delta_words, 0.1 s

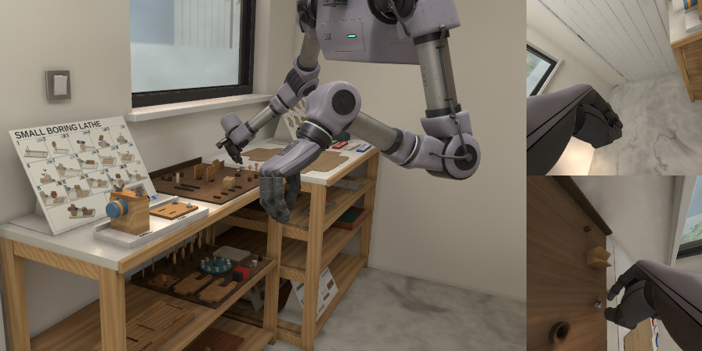R -82 434 1925, 43 86 28, -47 -6 88, 3, tips 15 33 124, 22 59 125, 5 44 75, -11 40 66, -27 38 60. L 45 280 814, 8 99 -14, 96 -4 28, 0, tips 14 -41 124, 21 -51 125, 5 -50 125, -11 -51 122, -29 -52 109. Base. Camera 493, 1 25 97, 100 -4 0

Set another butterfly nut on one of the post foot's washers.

R down 10 away 1 tipaway 0t500500499i500501500m500500500r500500500l500501499 L right 0 open 1t500498499i500501499m500501500r500500500 B500500500
